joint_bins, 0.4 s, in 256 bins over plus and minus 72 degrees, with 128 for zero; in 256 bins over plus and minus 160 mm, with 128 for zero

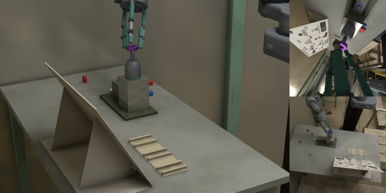R joints 95 -62 60 43 10 96 -37, 562 -277 259, 33 53 -78, -43 -65 -62, 47. Torso joints 869. Camera 1237 1213 719, -40 -83 -38, -90 44 -2

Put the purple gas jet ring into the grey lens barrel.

131 125 133 126 130 125 128 15 128
